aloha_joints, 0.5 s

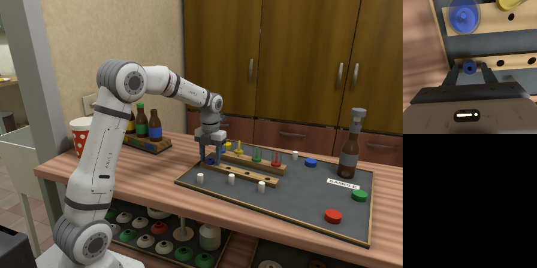R joints 17 19 98 -1 64 -10, 545 -155 1168, -3 -1 -100, -13 -99 1, 54. Torso joints 590. Base. Camera -334 -500 1662, 85 37 -38, 39 -92 -1
[0.302, 0.334, 1.707, -0.018, 1.123, -0.166, 0.49, 0.590, 0.000, 0.000, 0.000]

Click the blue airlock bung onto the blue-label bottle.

[0.301, 0.335, 1.706, -0.018, 1.122, -0.166, 0.00, 0.590, 0.000, 0.000, 0.000]
